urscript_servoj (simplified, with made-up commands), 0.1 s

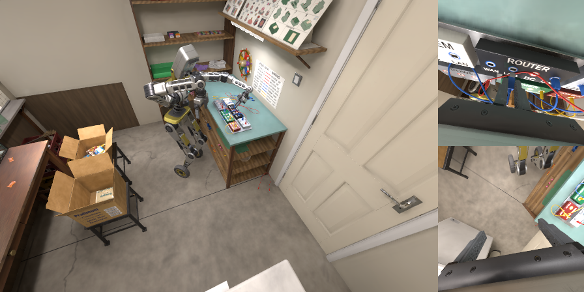R joints -16 135 39 99 -45 97 -147, 371 -283 1192, 0 0 -100, 0 100 0, 110. L joints 75 51 -85 59 -62 104 54, 434 324 886, -46 -46 -76, 71 -71 0, 14. Torso joints 395. Base. Camera 834 -1120 1882, -25 63 -73, 92 39 2
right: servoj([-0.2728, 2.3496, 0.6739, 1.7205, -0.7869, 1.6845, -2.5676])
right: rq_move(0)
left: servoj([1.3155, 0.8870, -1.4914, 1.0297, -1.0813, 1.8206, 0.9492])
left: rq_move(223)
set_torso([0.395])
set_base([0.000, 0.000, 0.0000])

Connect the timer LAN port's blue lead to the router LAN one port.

left: servoj([1.3112, 0.8858, -1.4912, 1.0291, -1.0848, 1.8140, 0.9463])
left: rq_move(255)
set_base([0.000, 0.000, -0.0004])
